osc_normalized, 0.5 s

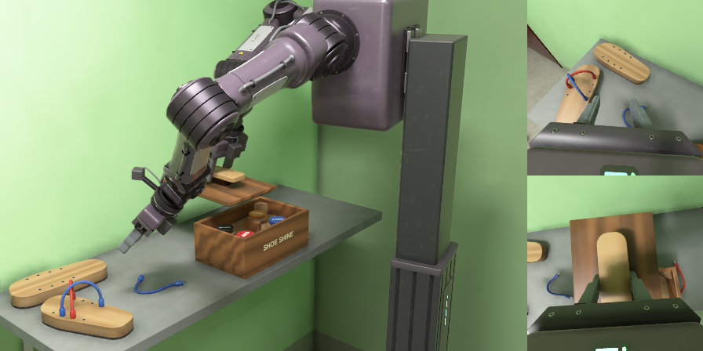R 447 -6 218, 36 -9 -93, -26 -97 0, 49. L 466 325 151, 65 17 -74, 25 -97 0, 53. Base. Camera -423 1340 729, 45 -84 -31, -88 -48 0

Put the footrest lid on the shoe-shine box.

[-0.146, -0.053, -0.023, 0.001, 0.004, -0.585, 0.32, 0.000, 0.000, 0.000, 0.000, 0.000, 0.000, 0.03, 0.000, 0.000, 0.000]
